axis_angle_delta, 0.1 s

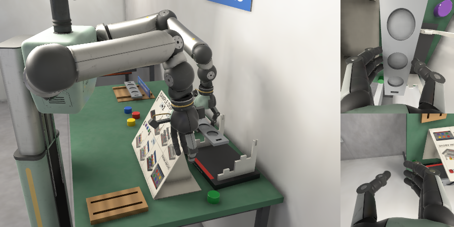R 499 -370 1131, 13 4 -99, -31 95 0, 29, tips 0 -24 145, 23 23 147, 0 22 147, -23 22 147. L 580 74 991, 0 0 -100, 92 40 0, 62, tips 0 41 145, 23 -38 147, 0 -38 146, -23 -38 147. Base. Camera 466 -1142 1617, -2 90 -43, 100 3 1

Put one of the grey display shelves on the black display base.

right position: 0.0 0.0 0.0; rotation: -0.60 -0.09 -0.79 0.1; gripper: 2.9; thumb: 0.0 0.0 0.0; index: 0.0 0.0 0.0; middle: 0.0 0.0 0.0; ring: 0.0 0.0 0.0
left position: 1.2 -3.5 -0.5; rotation: -0.19 -0.62 0.76 0.7; gripper: 4.7; thumb: 0.0 -2.6 -0.5; index: 0.0 1.4 -0.2; middle: 0.0 1.4 -0.2; ring: 0.0 1.4 -0.2
base: 0.0 0.0 0.0
